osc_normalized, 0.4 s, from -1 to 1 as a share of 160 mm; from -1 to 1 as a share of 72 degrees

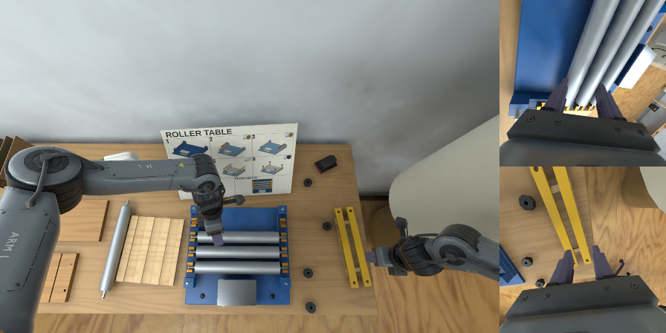R 229 -390 118, 0 0 -100, 0 -100 0, 36. L 301 104 100, -41 -4 -91, -89 -21 41, 52. Base. Head 0 69. Camera 216 0 916, 36 0 -93, 0 -100 0

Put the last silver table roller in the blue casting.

[0.000, 0.000, 0.000, 0.000, 0.000, 0.000, 0.22, -0.050, 0.462, -0.030, 0.053, -0.058, 0.209, -0.10, 0.000, 0.000, 0.000, 0.000, 0.000]
